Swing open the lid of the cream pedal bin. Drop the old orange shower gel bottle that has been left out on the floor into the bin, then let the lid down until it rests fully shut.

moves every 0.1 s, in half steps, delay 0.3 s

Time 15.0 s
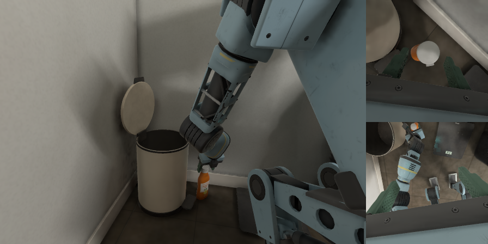C520 R556498438500600500598500519110e630464444 L533641463487591540595500532054e516552378

hold
L500500498500500500483
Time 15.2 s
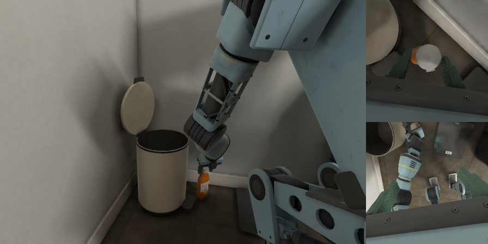C520 R556498438500600500598500519110e630464444 L533642463487591540595500532054e517552379

hold
L500500500
hold
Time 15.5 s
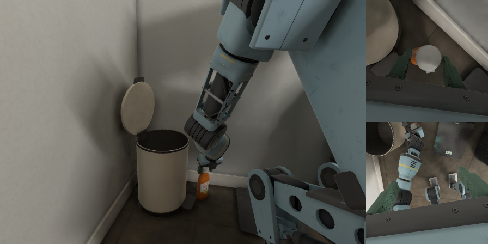C520 R556498437500600500598500519110e630464444 L533642463487591540595500532054e518552379

L500500502500500500496
hold
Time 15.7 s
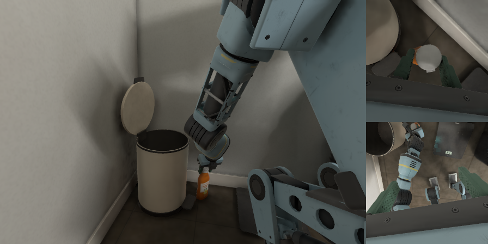C520 R556498437500600500598500519110e630464444 L533643463487591540595500532039e518552379

hold
hold
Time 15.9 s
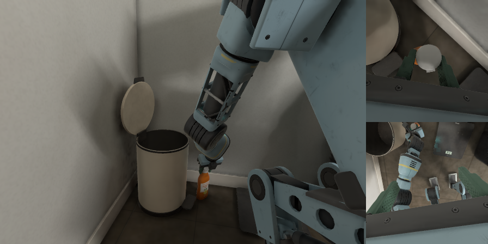C520 R556498437500600500598500519110e630464444 L533642463487591540595500532039e518552379

L502476500500500500505
L502446502498502500500e461496489
L502418504494504500500
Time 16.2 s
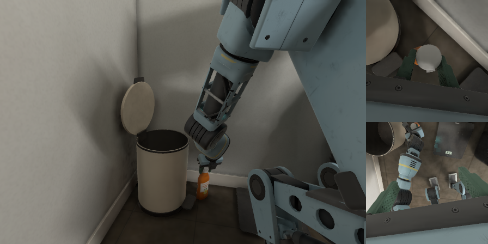C520 R556498438500600500598500519110e630464444 L533642463487591540595500532039e518552380

L502400504492506497500
L504390506490508497500
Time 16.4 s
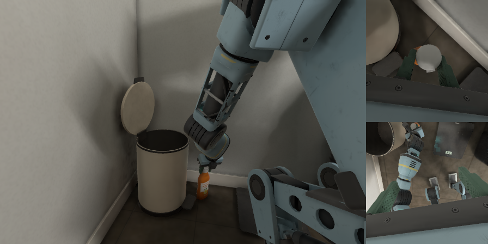C520 R556498438500600500598500519110e630464444 L533641463487591540595500532039e517552379

L501388508486508497500
L501386508486508497500e464472527
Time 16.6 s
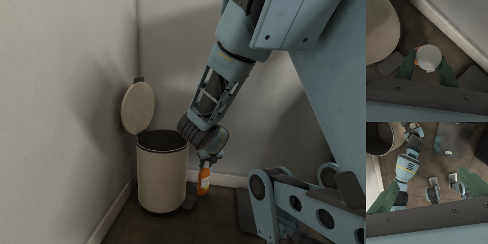C520 R556498438500600500598500519110e630464444 L533632463487592537595501531039e511551378

L499386508486508497500e465468531
L498390506486508495500
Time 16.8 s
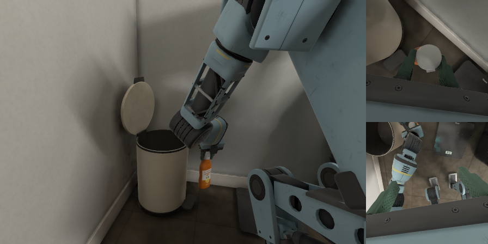C520 R556498438500600500598500519110e630464444 L534621464490593534596500528039e506549378

L493388508486508495500
L487388507486508495500
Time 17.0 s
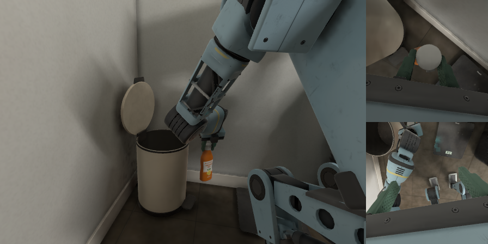C520 R556498438500600500598500519110e630464444 L534606464492596528597501524039e500545382

L483388507486508495500
L477390506486508497500
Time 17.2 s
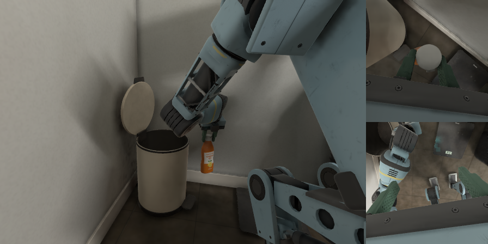C520 R556498438500600500598500519110e630464444 L534597465495597524598500522039e499543383

L467392505488508497500e477452536
L453400506488508499500e467446532
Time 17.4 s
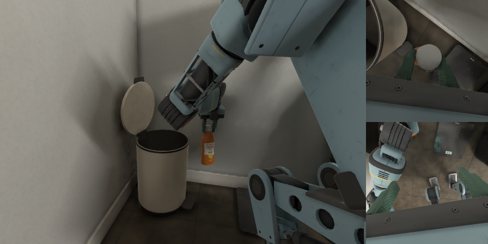C520 R556498438500600500598500519110e630464444 L533585465497598519598499519039e497539387

L437410507490510501500e452432526
L419430508494510506500e435422513
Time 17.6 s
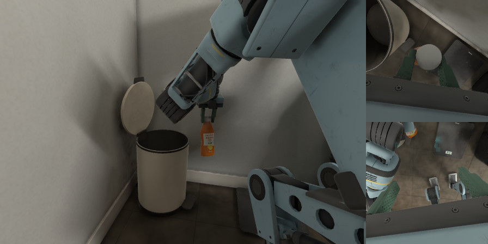C520 R556498438500600500598500519110e630464444 L530573466499599513599499516039e495535391

L401452506495512510500e432424499
L395488504499512510500e441446483
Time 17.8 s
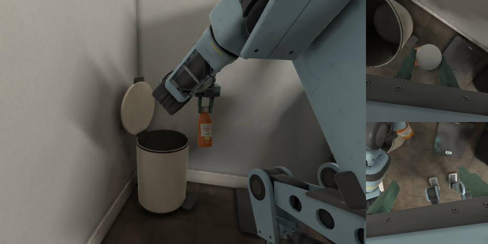C520 R556498437500600500598500519110e630464444 L526562466500600509599499513039e492529395

L395518506503512510500e452472470
L405548505503512508500
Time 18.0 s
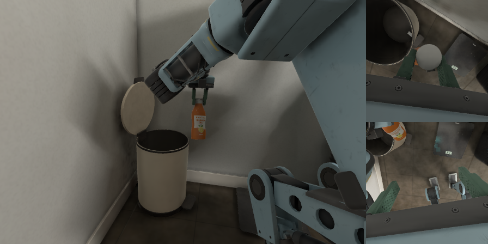C520 R556498437500600500598500519110e630464444 L514553467498600506600502508039e481517396

L419570504506510506500
L434586501508510507500
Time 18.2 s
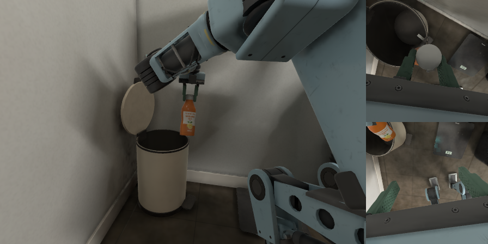C520 R556498438500600500598501519110e630464444 L503553467494600506600505503039e476514392

L448594500508510505500
L460600501506508502500
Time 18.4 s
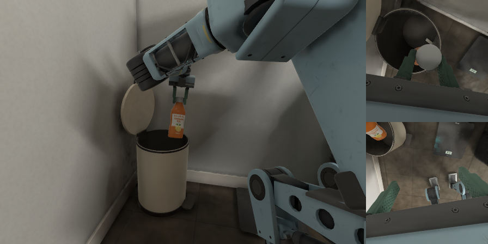C520 R556498438500600500598500519110e630464444 L495557468493599508600507499039e475514391

L470606502506508502500
L478608500508510503500
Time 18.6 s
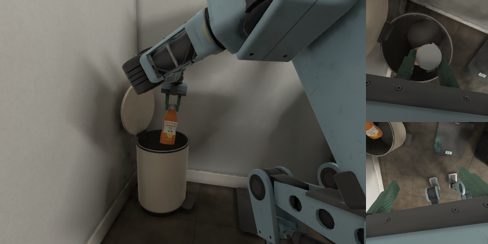C520 R556498438500600500598500519110e630464444 L487566468491599511599510496039e473516387

L484608499508510503500
L488608499506510504500
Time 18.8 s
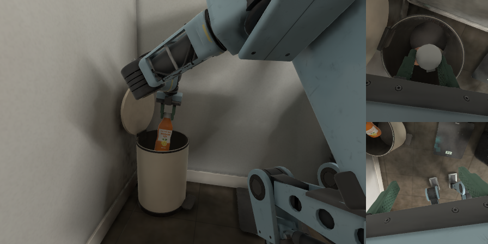C520 R556498438500600500598500519110e630464444 L481580468490598515599511492039e474521384

L494606500506508504500
L496600500504506502500
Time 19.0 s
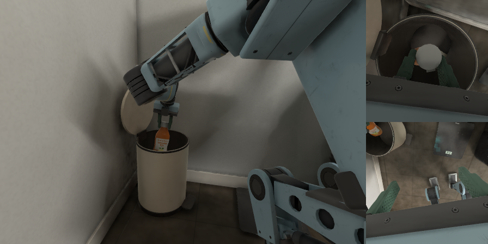C520 R556498438500600500598500519110e630464444 L479592468490598518599512489039e476525382

L500588498502506502500
L504566498
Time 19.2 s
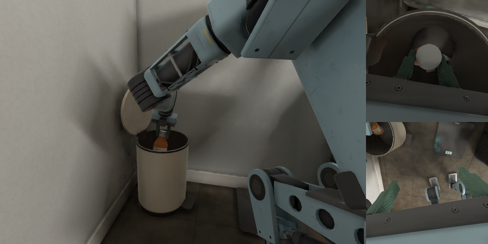C520 R556498438500600500598500519110e630464444 L478601469490597520598513486039e478527383

L504544498
L504520500500500500500
